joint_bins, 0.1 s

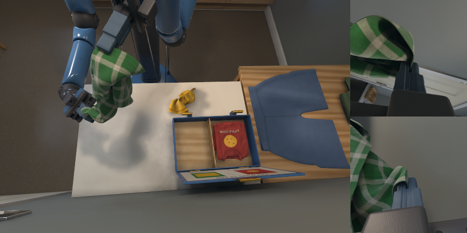R joints 7 2 88 131 -58 -100, 578 -136 445, 61 56 56, 76 -61 -22, 2. L joints -28 25 144 2 -93 90, 515 -28 664, 84 -50 -23, 19 -11 97, 3. Torso joints 837. Base. Camera 751 64 947, -31 9 -95, 6 100 7

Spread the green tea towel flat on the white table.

132 127 136 113 131 148 0 131 126 128 132 129 127 1 128 128 128 128
